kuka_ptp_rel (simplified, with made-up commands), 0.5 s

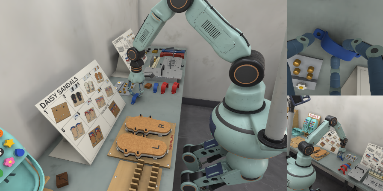R joints 15 34 101 5 35 -96, 462 -132 28, 1 0 -100, 22 98 0, 45, tips 0 -47 146, 20 12 147, -18 11 147. Torso joints 203. Base. Camera 201 724 587, 21 -81 -54, -97 -24 -1

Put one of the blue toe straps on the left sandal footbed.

PTP_REL {A1 -0.23, A2 -1.81, A3 0.37, A4 -0.25, A5 1.40, A6 0.50}
GRIP(26.5)
SET_index({index_x -5.9, index_y -2.7, index_z -1.6})
SET_middle({middle_x 5.5, middle_y -2.5, middle_z -1.7})
